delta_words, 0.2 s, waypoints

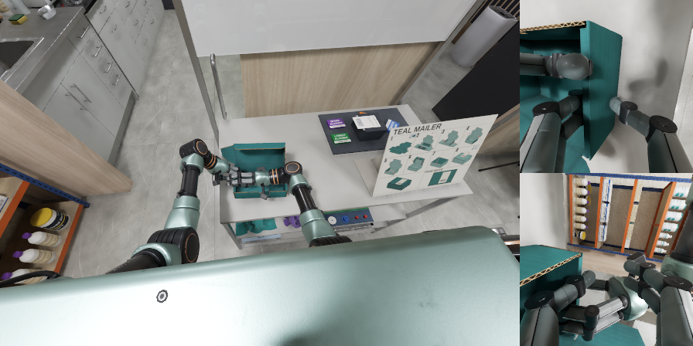R -105 656 327, -98 20 -7, -19 -96 -20, 35, tips 0 -22 144, 12 30 146, -12 30 146. L -109 721 382, 49 87 1, -87 49 -2, 11, tips 0 13 144, 12 -16 145, -12 -15 146. Base. Head -7 60. Camera 755, 0 87 49, 100 0 0

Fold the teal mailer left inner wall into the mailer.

R right 1 down 10 near 3 tipnear 1 tipright 1 open 29t500471502i500500500m500500500 L away 1 tipaway 0 open 1t500500498i500498500m500498499
